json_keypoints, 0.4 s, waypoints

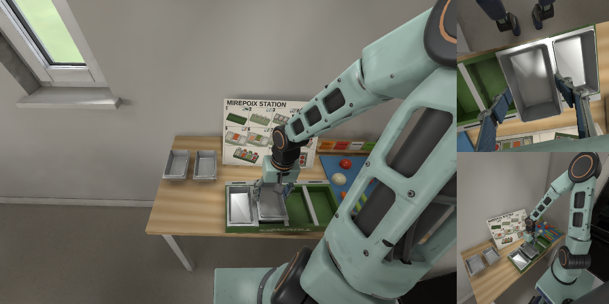R 338 -18 978, -1 1 -100, -1 100 1, 85. Base. Camera 0 134 1578, 67 -1 -74, -1 -100 0
{"arm": {"points": [339.8, -18.8, 1098.0, 338.8, -70.7, 977.6, 337.8, 34.8, 978.4]}, "base": [0.0, 0.0, 0.000]}

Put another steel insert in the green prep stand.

{"arm": {"points": [339.6, -18.7, 1092.0, 338.7, -67.3, 971.7, 337.9, 31.3, 972.3]}, "base": [-0.1, 0.1, 0.000]}
